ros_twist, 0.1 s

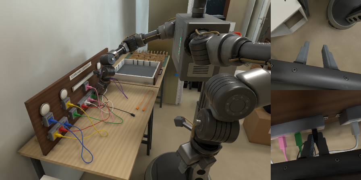R 650 -157 914, 48 -10 -87, -20 -98 0, 12. L 161 588 1102, 13 -22 -97, -88 -48 0, 32. Base. Camera 297 962 1572, 6 -87 -49, -100 -6 0

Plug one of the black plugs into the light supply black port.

right_twist: {linear: {x: 0.000, y: 0.000, z: 0.000}, angular: {x: 0.00, y: 0.00, z: 0.00}}
right_gripper: {position: 0.032}
left_twist: {linear: {x: 0.000, y: 0.000, z: 0.000}, angular: {x: 0.00, y: 0.00, z: 0.00}}
left_gripper: {position: 0.032}
cmd_vel: {linear: {x: 0.000, y: 0.000}, angular: {z: 0.00}}
